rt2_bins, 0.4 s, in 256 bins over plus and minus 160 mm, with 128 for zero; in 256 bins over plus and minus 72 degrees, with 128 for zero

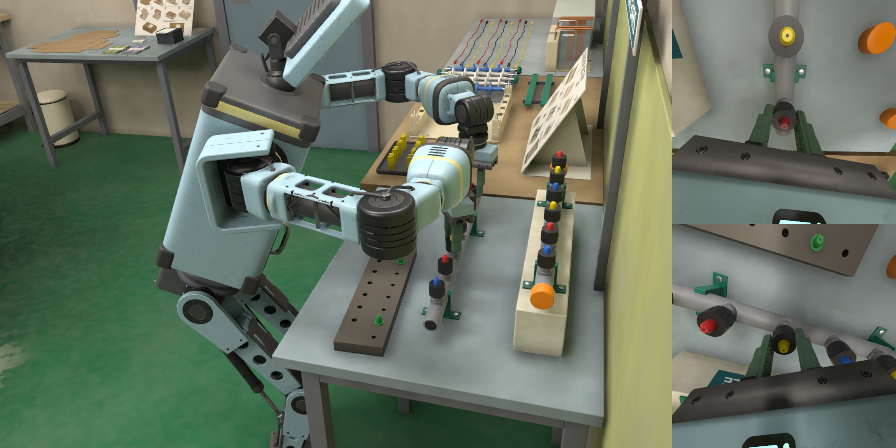R 465 -192 102, 0 0 -100, -22 98 0, 30. L 545 50 102, 0 0 -100, -87 50 0, 29. Base. Camera 295 -1405 855, -6 87 -49, 100 2 -8

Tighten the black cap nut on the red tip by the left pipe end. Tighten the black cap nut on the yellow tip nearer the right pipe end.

0 128 128 128 128 128 39 204 128 128 128 128 129 39 205 128 128 128
